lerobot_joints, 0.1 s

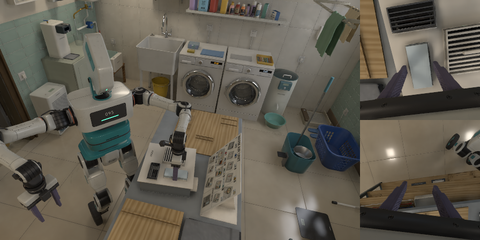R joints 129 65 -122 93 -74 94 0, 451 -411 188, 0 0 -100, -41 91 0, 71. L joints 90 31 -81 78 -92 99 -88, 544 185 126, 0 0 -100, -72 69 0, 72. Torso joints 363. Base. Camera 1150 -323 1105, -61 51 -61, 60 80 7
{"right_j1.pos": 129.4, "right_j2.pos": 65.2, "right_j3.pos": -121.9, "right_j4.pos": 93.1, "right_j5.pos": -74.1, "right_j6.pos": 93.7, "right_j7.pos": 0.0, "right_grip.pos": 55, "left_j1.pos": 90.0, "left_j2.pos": 31.4, "left_j3.pos": -81.3, "left_j4.pos": 77.9, "left_j5.pos": -91.9, "left_j6.pos": 98.7, "left_j7.pos": -87.6, "left_grip.pos": 56, "t1.pos": 363.0, "forward.pos": 0.0, "left.pos": 0.0, "turn_left.pos": 0.0}

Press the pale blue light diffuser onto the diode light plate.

{"right_j1.pos": 129.4, "right_j2.pos": 65.2, "right_j3.pos": -121.9, "right_j4.pos": 93.2, "right_j5.pos": -74.1, "right_j6.pos": 93.7, "right_j7.pos": 0.0, "right_grip.pos": 55, "left_j1.pos": 91.8, "left_j2.pos": 31.3, "left_j3.pos": -80.6, "left_j4.pos": 77.5, "left_j5.pos": -90.8, "left_j6.pos": 100.6, "left_j7.pos": -87.7, "left_grip.pos": 56, "t1.pos": 363.0, "forward.pos": 0.0, "left.pos": 0.0, "turn_left.pos": 0.0}
